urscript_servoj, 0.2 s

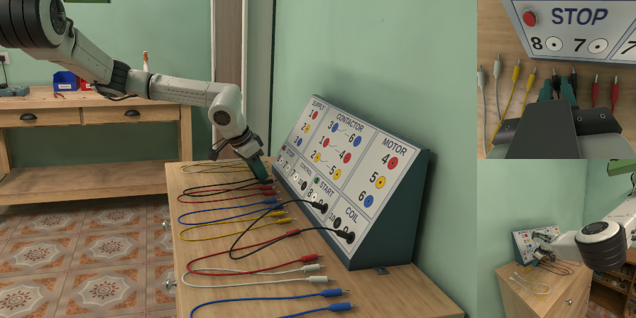R joints -77 65 99 96 -45 -61 -42, 837 198 19, 48 12 -87, 24 -97 0, 20. Torso joints 593. Base. Camera 544 -863 451, 20 92 -33, 98 -21 1
servoj([-1.3499, 1.1412, 1.7321, 1.6786, -0.7830, -1.0620, -0.7340])
rq_move(201)
set_torso([0.593])
set_base([0.000, 0.000, 0.0000])

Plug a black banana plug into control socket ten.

rq_move(255)
set_base([0.000, 0.000, 0.0001])
